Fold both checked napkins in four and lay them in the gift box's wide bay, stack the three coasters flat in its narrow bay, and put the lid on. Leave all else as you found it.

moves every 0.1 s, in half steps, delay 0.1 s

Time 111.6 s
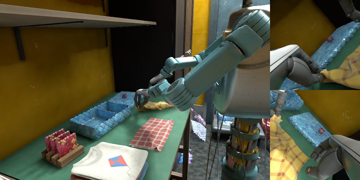C517 R525602542500600500405500531024t515527624i521567625m504566625e613551568 L499603504467591525572542445000t514466624i521453624m505454625e538556405

R492508500500502500500
hold
hold
R494524496500504502500
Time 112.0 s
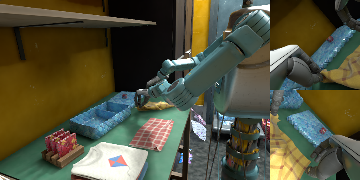C517 R523603542500600500405500533024t515527624i521567625m504566625e612552567 L500603504467591525572542445000t514466624i521453624m505454625e538556405

R490546494500508502500
R492552494
R496540498
R500524500
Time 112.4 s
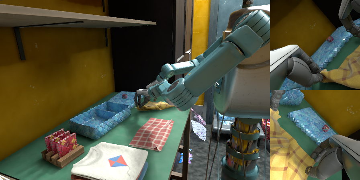C517 R521612541499600500407499536024t515527624i521567625m504566625e611556562 L499603504467591525572542445000t514466624i521453624m505454625e538556405

hold
hold
Rt500503500i500498500m501497500
Rt500506500i500496500m500495500
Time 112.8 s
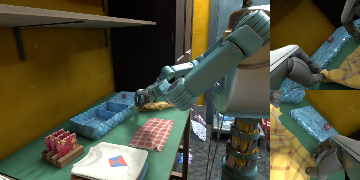C517 R521613541499600500407499536024t515527624i521566625m504565625e611556562 L500603504467591525572542445000t514466624i521453624m505454625e538556405

Rm500495500
Ri500496500m500495500
Rt501505500i500496500m500495500
Rt501505500i500496500m500495500
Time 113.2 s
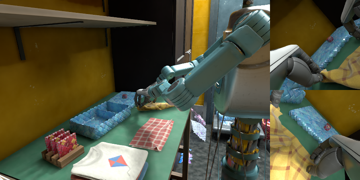C517 R521613541499600500407499536014t514531625i521561625m504559625e611556562 L500603504467591525572542445000t514466624i521453624m505454625e538556405

Rt501505500i500496500m500495500
Rt501506500i500496500m500495500
Rt500506500i500496500m500495500
Rt500506500i500495500m500494500
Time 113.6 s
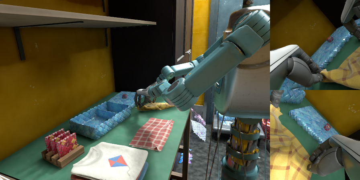C517 R521612541499600500407499536003t515536625i521557625m504553626e611556562 L500603504467591525572542445000t514466624i521453624m505454625e538556405

Rt500507499i500495500m500494499
Rt500507500i500495500m500495500
Rt500504500i500495500
Rt501502499i500494499
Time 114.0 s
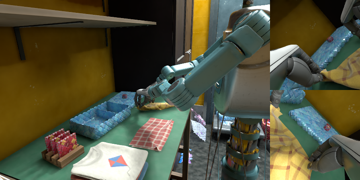C517 R521612541499600500407499536000t515539626i521553626m504549627e611556562 L500603504467591525572542445000t514466624i521453624m505454625e538556405

Rt501506498i500496499
Rt501511497i499494498m501496498
Rt501516495i499493497m501495497
hold
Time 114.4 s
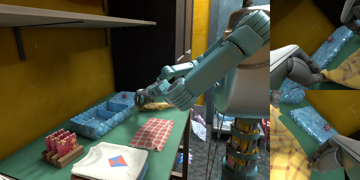C517 R521612541499600500407499536000t515539626i521551626m504548626e611556562 L500603504467591525572542445000t514466624i521453624m505454625e538556405

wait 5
R502504500
R502498500
R502490502
R500482502
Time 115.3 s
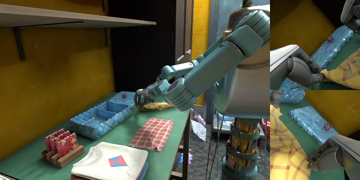C517 R521612541499600500407499536000t515539626i522550625m504548626e611555563 L499603504467591525572542445000t514466624i521453624m505454625e538556405

R500486500
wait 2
R500500500
R502496500 L502498500
R508474506502496502500 L510482498500500498500
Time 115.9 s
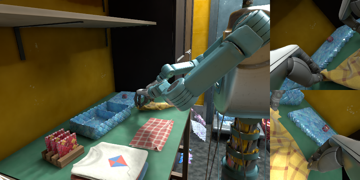C517 R521610541499600500407499536000t515539626i522550625m504548626e611555563 L499603504467591525572542445000t514466624i521453624m505454625e538556405

R514448512502492504500e516474534 L520462496498500496500e484484492
R520428516502488506500 L530444496496500496500
R524418518502486506500 L534438496494500494500
R526414518502484506500 L534434496494500494500
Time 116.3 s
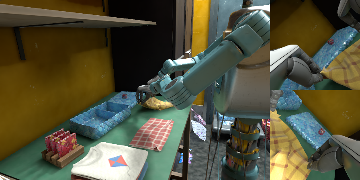C517 R524598543495600501405495530000t515539626i522550625m504548626e616549571 L504594503469592524573539444000t514466624i521453624m505454625e535553404

R526414516502486506500 L532432498494500492500
R528414514502490504500 L530426500494498492500e480470516
R530414510500494504500 L532420500492498490500e478466522
R530414508 L530416502492500490500e478464528
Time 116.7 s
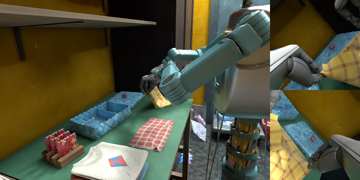C517 R530579547491600502403491521000t515539626i522550625m504548626e622540579 L511579502474594520576533443000t514466624i521453624m505454625e531547406

R530416506500500502500 L528416502490500490500e480462534
R530414506502502502500 L528414502490500490500e481460538
R530414506 L528414504492500490500e483458540
R532414506500500502500 L528414504492500490500
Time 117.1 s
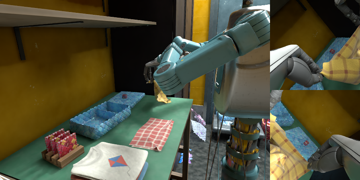C517 R536561548488599503403488521000t515539626i522549625m504548626e625532583 L518561503481597514578523441000t514466624i521453625m505454625e527539414

R530418506 L526416502492500490500
R526430506500500502500 L522428502492500492500e486446536
R520446504 L516446502494500494500e484442524
R510470502 L508470500496500496500e490462512
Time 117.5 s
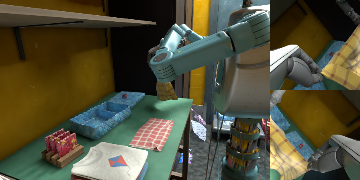C517 R542545549486599503403486521000t515539626i522549625m504548626e627525586 L524545503488599509579516440000t514466624i521453625m505454625e524528421

R502490502
hold
hold
hold
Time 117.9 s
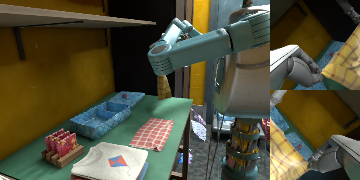C517 R543543549487599503403486521000t515539626i522549625m504548626e627524586 L524543503489599508579514440000t514466624i521453625m505454626e524527422

hold
hold
hold
hold
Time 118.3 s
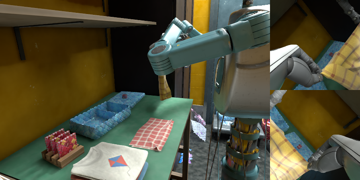C517 R543543549487599503403487521000t515539626i522549625m504548626e627524586 L524542503489599508579514440000t514466624i521453625m505454626e524527422

hold
hold
hold
hold
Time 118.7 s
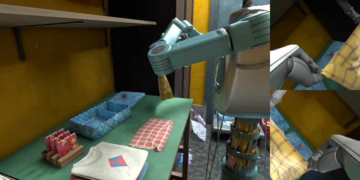C517 R543543549487599503403487521000t515539626i522550625m504548626e627524586 L524542503489599508579514440000t514466624i521453625m505454626e524527422

hold
hold
hold
hold
